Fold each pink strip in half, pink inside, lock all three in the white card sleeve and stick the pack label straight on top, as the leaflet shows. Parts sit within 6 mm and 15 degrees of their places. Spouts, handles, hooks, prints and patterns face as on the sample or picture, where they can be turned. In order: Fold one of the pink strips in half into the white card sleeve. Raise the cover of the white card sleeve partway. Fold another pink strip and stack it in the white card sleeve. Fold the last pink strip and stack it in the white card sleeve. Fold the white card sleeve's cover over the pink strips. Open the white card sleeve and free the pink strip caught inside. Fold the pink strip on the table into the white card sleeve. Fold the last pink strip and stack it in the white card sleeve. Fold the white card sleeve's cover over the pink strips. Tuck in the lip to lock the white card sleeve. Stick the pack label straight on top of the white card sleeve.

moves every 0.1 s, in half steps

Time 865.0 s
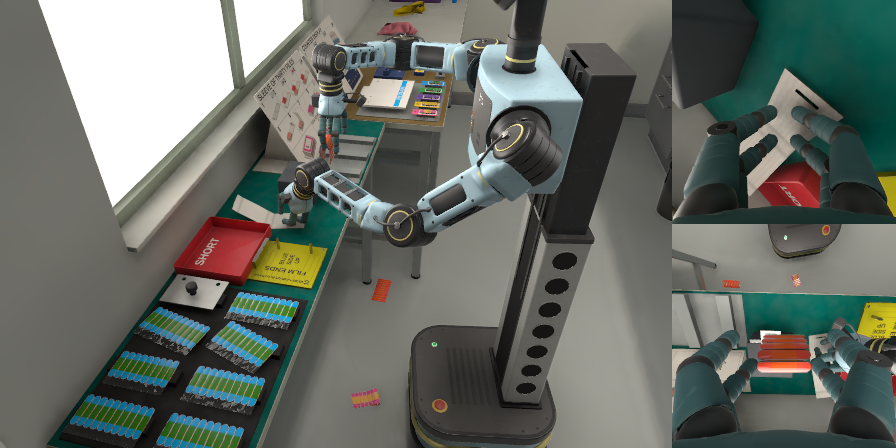C537 R493665568502600500478500402092t518446631i519554632m481539632r481461632e544626622 L460711545464584541535553423014t518515631i519485631m481485631r481515631e534665468

L521506487
L526500485
L528500483
L530500484
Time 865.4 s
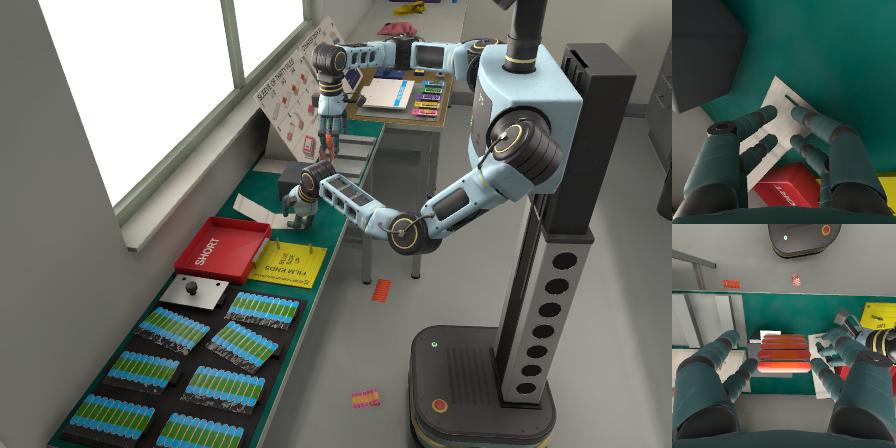C537 R493665568502600500478500402092t518446631i519554632m481539632r481461632e544626622 L464712543464584541535553423014t518515631i519485631m481485631r481515631e536668465

L530500484
L531498487
L531498488t501501500
L531500488
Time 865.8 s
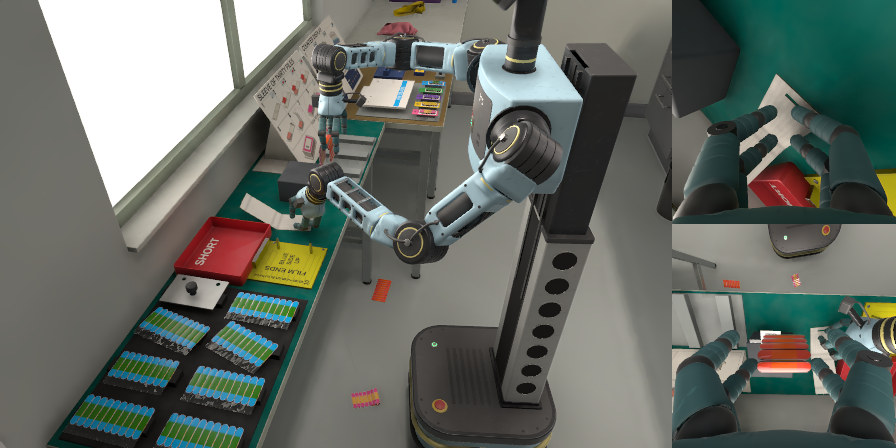C537 R493665568502600500478500402092t518446631i519554632m481539632r481461632e544626622 L468712541464584541535553423014t518515631i519485631m481485631r481515631e539671461

L530500490
L528500490
L526500491
L519498493
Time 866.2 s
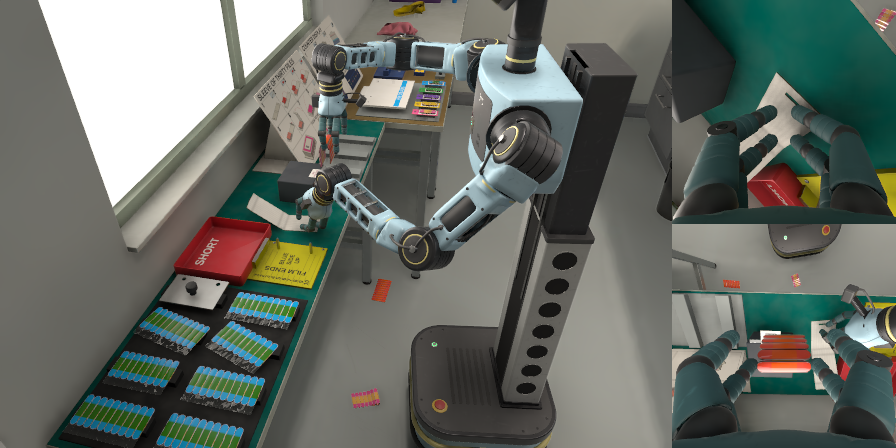C537 R493665568502600500478500402092t518446631i519554632m481539632r481461632e544626622 L473712540464584541535553423014t519515631i519485631m481485631r481515631e541673458

Lt499500501
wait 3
Lt500501500
hold
L503500497500502500500
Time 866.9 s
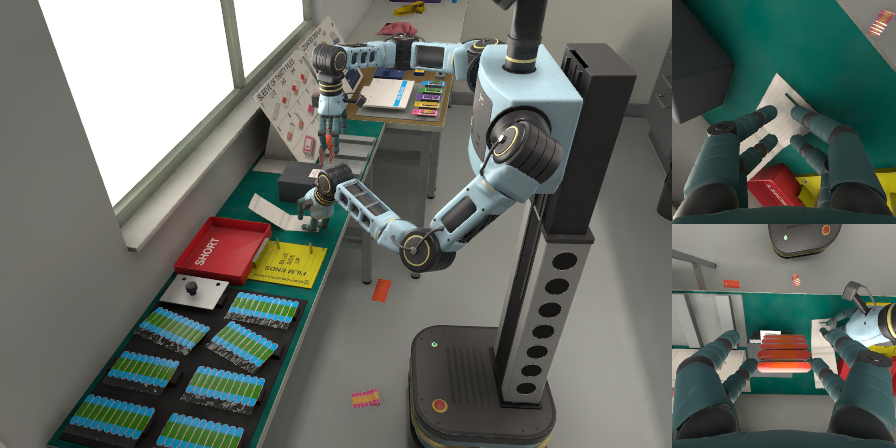C537 R493665568502600500478500402092t518446631i519554632m481539632r481461632e544626622 L474712539464584541535553423013t518515631i519485631m481485631r481515631e542673457

L506500494500506500500
L509500490500510500500
L510498488500512500500
L509492492500510500500t501502500
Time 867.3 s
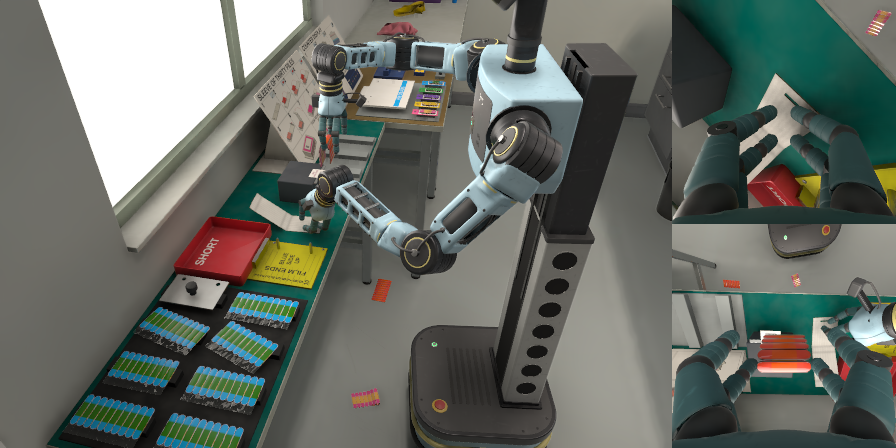C537 R493665568502600500478500402092t518446631i519554632m481539632r481461632e544626622 L475712538466584543531553421013t518515631i519485631m481485631r481515631e542673456

L504480495
L499468498
L496460499500502500500t500499500
L494456500
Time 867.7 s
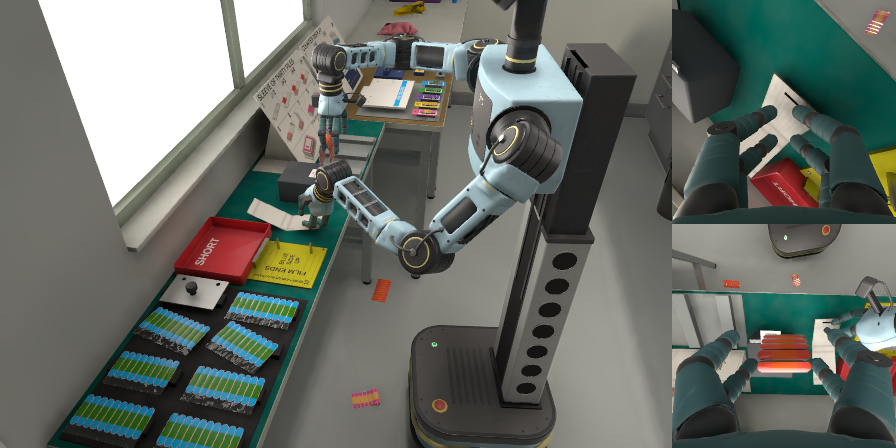C537 R493665568502600500478500402092t518446631i519554632m481539632r481461632e544626622 L475707538467584543529553420014t519516631i519485631m481485631r481515631e541672455

L494452500
L490448497
L492444491
L493444469504500501500
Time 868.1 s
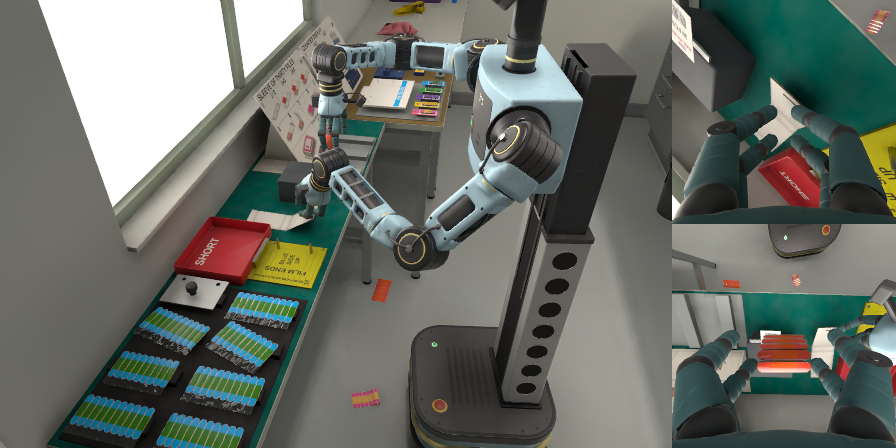C537 R493665568502600500478500402092t518446631i519554632m481539632r481461632e544626622 L473698537467584543529553420014t519515631i519485631m481485631r481515631e538670455

L495448434507500504500
L498452403509502505500
L500454383511502505500
L499456379511502505500
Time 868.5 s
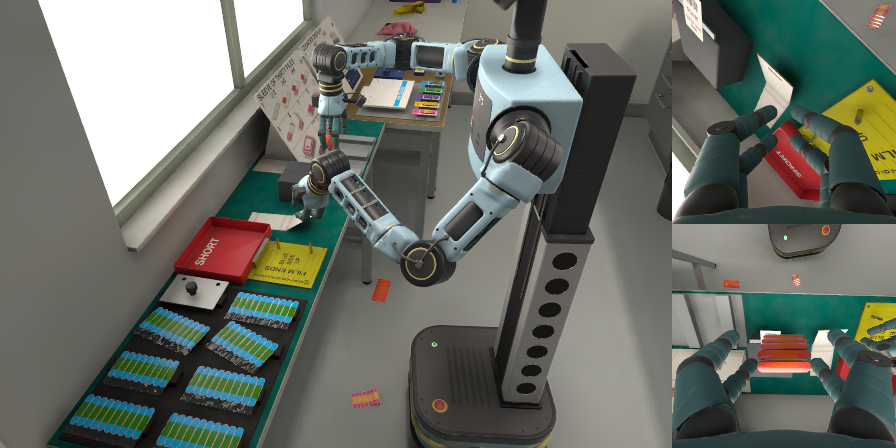C537 R493665568502600500478500402092t518446631i519554632m481539632r481461632e544626622 L472690522465581548527558423014t519515631i519485631m481485631r481515631e540671444

L499458380511502505500
L500464398509502505500
L501472421507502504500
L501482448
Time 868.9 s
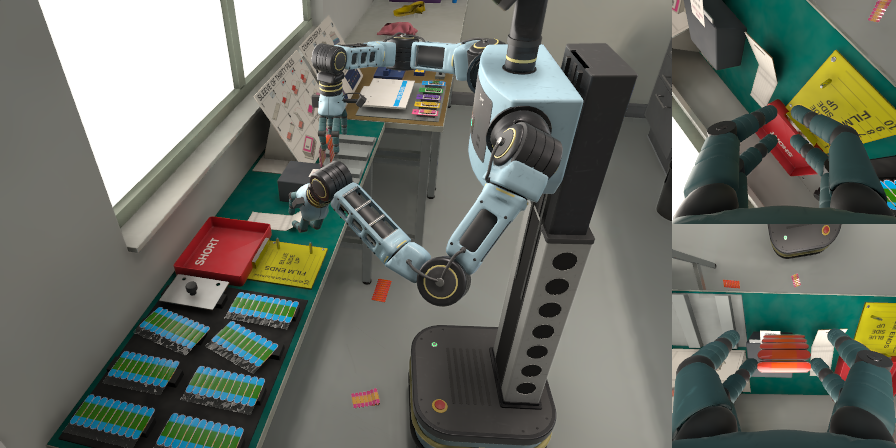C537 R493665568502600500478500402092t518446631i519554632m481539632r481461632e544626622 L472684506464577553525562426014t519515631i519485631m481485631r481515631e545670431

hold
hold
hold
hold
R496506484 L504498487
